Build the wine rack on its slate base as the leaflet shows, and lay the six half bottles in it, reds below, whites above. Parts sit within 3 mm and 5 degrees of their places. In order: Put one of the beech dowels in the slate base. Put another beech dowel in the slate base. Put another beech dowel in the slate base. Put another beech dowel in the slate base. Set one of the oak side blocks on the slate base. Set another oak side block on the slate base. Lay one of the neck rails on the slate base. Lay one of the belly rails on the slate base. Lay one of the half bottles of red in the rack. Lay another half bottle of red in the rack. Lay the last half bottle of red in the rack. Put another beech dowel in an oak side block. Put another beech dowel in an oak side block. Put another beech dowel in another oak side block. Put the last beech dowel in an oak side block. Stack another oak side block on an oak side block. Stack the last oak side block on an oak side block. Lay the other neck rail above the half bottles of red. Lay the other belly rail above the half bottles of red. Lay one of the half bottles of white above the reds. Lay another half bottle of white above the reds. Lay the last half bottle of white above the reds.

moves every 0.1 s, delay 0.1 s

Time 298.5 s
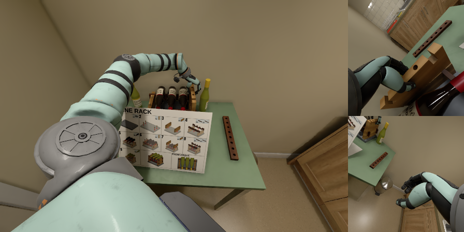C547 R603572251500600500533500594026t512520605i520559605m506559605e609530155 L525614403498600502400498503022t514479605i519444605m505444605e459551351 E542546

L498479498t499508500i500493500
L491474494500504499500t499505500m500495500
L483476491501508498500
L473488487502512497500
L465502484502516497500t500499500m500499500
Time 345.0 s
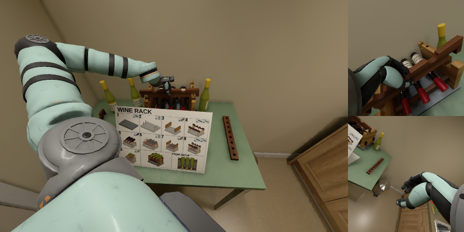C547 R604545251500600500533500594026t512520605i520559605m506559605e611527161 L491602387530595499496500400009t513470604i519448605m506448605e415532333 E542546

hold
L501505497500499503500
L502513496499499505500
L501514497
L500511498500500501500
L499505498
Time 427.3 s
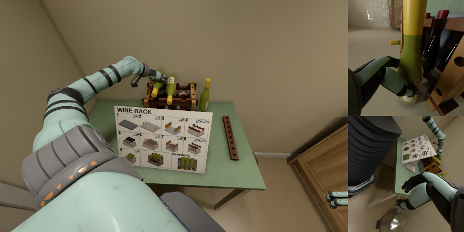C547 R616612264500600501418499557028t513519604i519560605m505559606e621566182 L475601417503574567400500505051t513493605i521429605m506428605e410567329 E542546

L499510496506498499500
L500513496504499500500
L500513497
L500511497
L500508497
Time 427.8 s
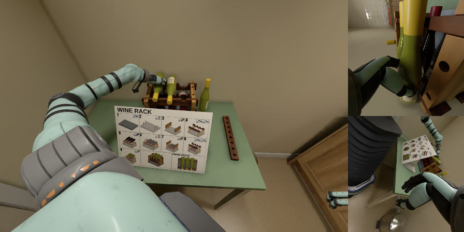C547 R616612264500600501418500557028t513519604i519560605m505560606e621566182 L474608416503570571400501503051t513493605i521429605m506428605e409572328 E542546

L500502497
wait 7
Lt502468493m500515497
hold
hold
hold
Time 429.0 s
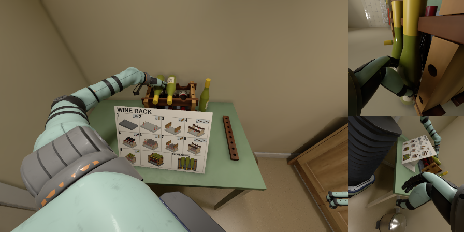C547 R616612264500600501418499557028t513519604i519560605m505559606e621566182 L474611416503571571400501503051t512492605i521429605m506428605e409574327 E542546

hold
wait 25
R494484500500506499500 L500498498t501477496i498511499m500511498
R488468503501511497500 L500497498t500493500i499503500m500503500
R486457503501513497500 L500496498t500501500i500499500m500499500
R486452502500513499500 L500494498t500501500i500499500m500498500
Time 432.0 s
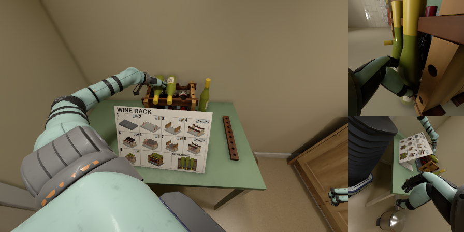C547 R613606265502600501423501563028t513519604i519560605m505559606e622562180 L474611416503571571400501503052t513493605i520429605m506428605e409574327 E542546

R489453500500512501500 L500487495t500501500i500498500m500498500
R492458499500509502500 L501479491t500502500i500498500m500497500
R495466498500507503500 L506471484497500500500t500507500i500494500m500494500
R497474497500505503500 L514466478492500500500t500505500i500496500m500496500
R499486497 L524471473486501501500t500502500i500499500m500499500
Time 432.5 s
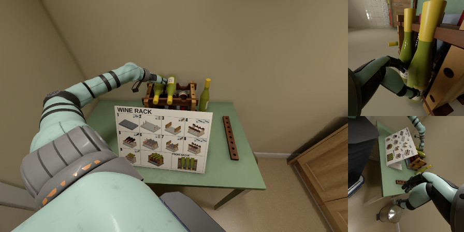C547 R608583266502600500437501578028t513519604i519560605m505559606e622549177 L476603413503572570400501503060t513497605i521425605m506424606e407567327 E542546

R500495499 L533478469482501501500
L536480467481501501500
L536480466481501501500t500499500
L536480464480501500500
L536480463480501500500
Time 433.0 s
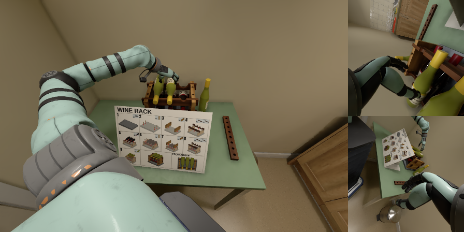C547 R607579266500600500439500579028t513519604i519560605m505559606e622547177 L492591396501589545400500504063t513499605i521423605m506423606e412555334 E542546

L535481464480501501500
L534482466481501501500
L530484471484501500500
L525487476487501500500
L519489480490500500500
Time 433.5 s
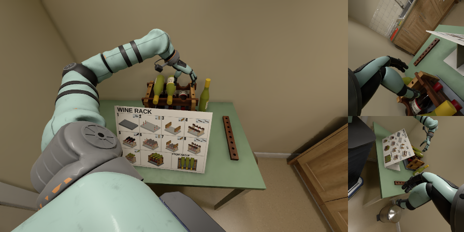C547 R607579266500600500439500579028t513519604i519560605m505559606e622547177 L511582377500599512400500505063t513499605i521423605m506423606e425553342 E542546

L513492485492500500500
L506495492
hold
hold
hold
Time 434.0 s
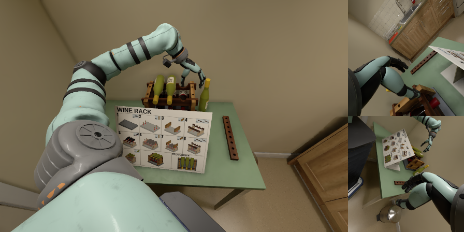C547 R607579266500600500438500579028t513519604i519560605m505559606e621547177 L517579370500600500400500505063t513499605i521423605m506423606e430553344 E542546

hold
hold
R501499498
L499499499
hold
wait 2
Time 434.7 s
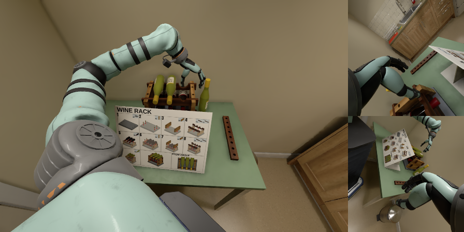C547 R608579265500600500439500579028t513519604i519560605m505559606e621547177 L517580370500600500400500505063t513499605i521423605m506423606e430553344 E542546

B500499504
B500499510
B500498517
B500496524
B500495531
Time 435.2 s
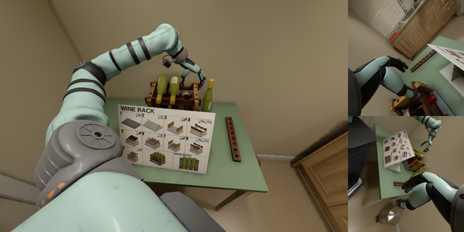C547 R608579265500600500439500579028t513519604i519560605m505559606e621547176 L517580370500600500400500505063t513499605i521423605m506423606e431553345 E542546

B500495538
B499494544
B499493550
B500492556
B500491561
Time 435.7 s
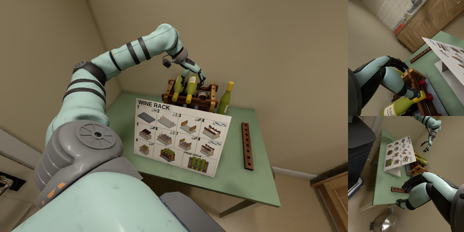C547 R608579265500600500438500579028t513519604i519560605m505559606e620547175 L517580370500600500400500505063t513499605i521423605m506423606e432553346 E542546

B500491565
B500491570
B500490574
B500489576
B500489579
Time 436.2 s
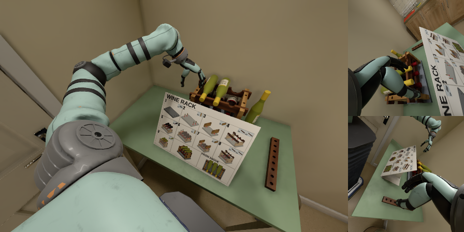C547 R608579265500600500438500579028t513519604i519560605m505559606e619547174 L517580370500600500400500505063t513499605i521423605m506423606e433553347 E542546

B500488581
B500488583
B500488583
B500489583
B500489583
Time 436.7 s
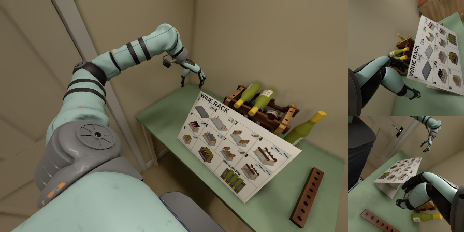C547 R608579266500600500438500579028t513519604i519560605m505559606e619547174 L517580371500600500400500505063t513499605i521423605m506423606e433553347 E542546

B500489581
B500488579
B500489577
B500490573
B500490570
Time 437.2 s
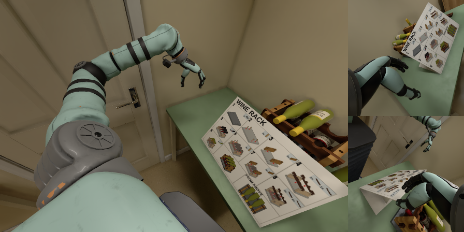C547 R608579266500600500438500579028t513519604i519560605m505559606e620547174 L517579371500600500400500505063t513499605i521423605m506423606e433553347 E542546

B500490566
B500491561
B499493556
B499493551
B500494545
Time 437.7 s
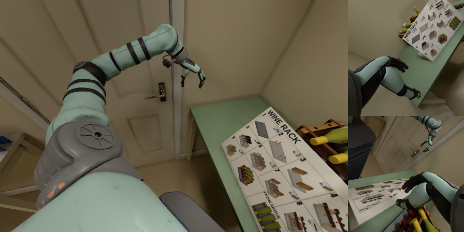C547 R608580265500600500438500579028t513519604i519560605m505560606e620547175 L517580371500600500400500505063t513499605i521423605m506423606e432553346 E542546

B500495538
B500495532
B500496525
B500498518
B500499511
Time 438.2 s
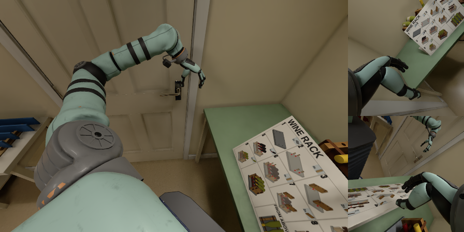C547 R608579266500600500438500579028t513519604i519560605m505559606e621547176 L517580371500600500400500505063t513499605i521423605m506423606e430553345 E542546

hold
hold
hold
hold
E498500
E483500
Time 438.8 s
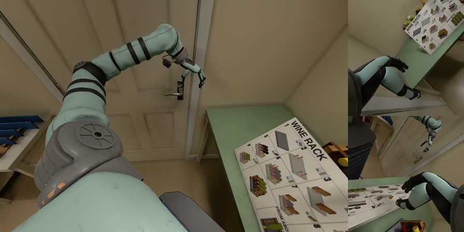C547 R608579265500600500438500579028t513519604i519560605m505559606e622547177 L517580371500600500400500505063t513499605i521423605m506423606e430553344 E542546

E456500
E422500
E392500
E369500
E356500
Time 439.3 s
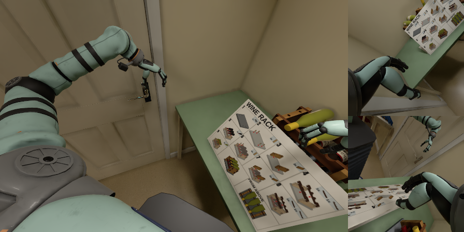C547 R589579301500600500415500553028t513519604i519560605m505559606e632547222 L468579368500600500404500471063t513499605i521423605m506423606e395553313 E522546

E354500
E365500
E387500
E417500
hold
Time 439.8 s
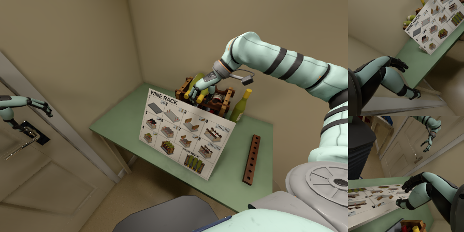C547 R519579342500600500401500483028t513519604i519560605m505559606e604547313 L384579312500600500448500414063t513499605i521423605m506423606e366553223 E480546

hold
hold
hold
hold
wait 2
R505497502497504502500t500497500i501503500m500504499
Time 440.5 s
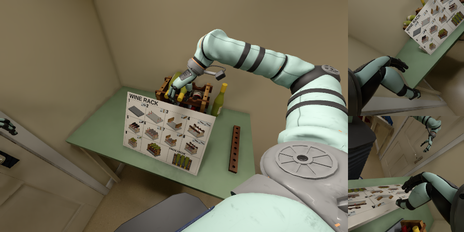C547 R506579344500600500404500472028t513519604i519560605m505559606e593547324 L375580298500600500458500409063t513499605i521423605m506423606e367553208 E473546

R509494504495509505500t500491500i501509500m500509499
R513493506493512507500t500486500i500514500m500514500
R515493508491513507500t500482500i500517500m500517500
R518493509491513507500t500483500i500514500m500516500
R520494510491514507500i500510500
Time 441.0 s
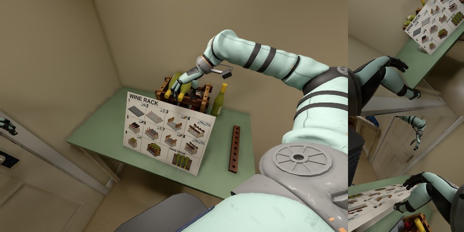C547 R510577347490599490401489489054t513507605i520573605m505573605e599546319 L375579298500600500458500409063t513499605i521423605m506423606e367553208 E473546

R522494511490514506500
R524495511490514506500
R527496513490515506500i500501500
R530497515490515505500
R532499516490514504500e510506488
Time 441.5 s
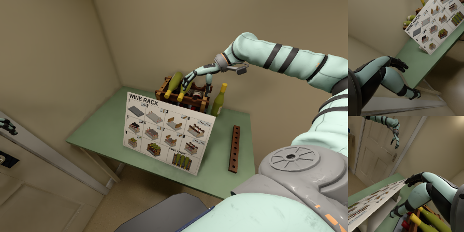C547 R522574353473594477404477519076t513495604i520583605m505583605e608541309 L375580298500600500458500409063t513499605i521423605m506423606e367553208 E473546

R533500518491515504500e511519489
R535502522491516503500e508521493
R534504524490515503500e505520496
R532505526490515503500e502523500
R530507528491516502500e498528504
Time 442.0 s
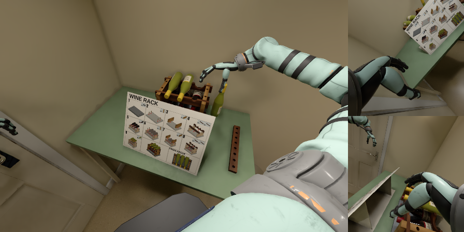C547 R540575365459586470416477549076t513495604i520584605m505583605e612548304 L375580299500600500458500409063t513499605i521423605m506423606e367553208 E473546

R527511531492516501500e494530508
R525513532492516501500e490530511
R522516533492517501500e487530512
R519518533493517501500e486522512
R518523531494517501500
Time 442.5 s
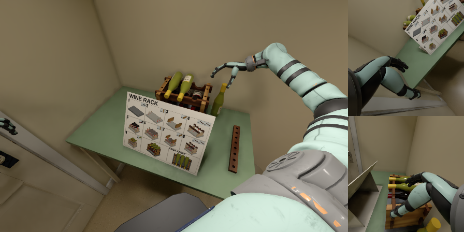C547 R555582382446579471436484576076t513495604i520584605m505583605e609563308 L375579298500600500458500409063t513499605i521423605m506423606e367553208 E473546

R517527529494518501500
R518531525494518501500
R519535521495518501500
R522540516496518502500
R525543512496518502500
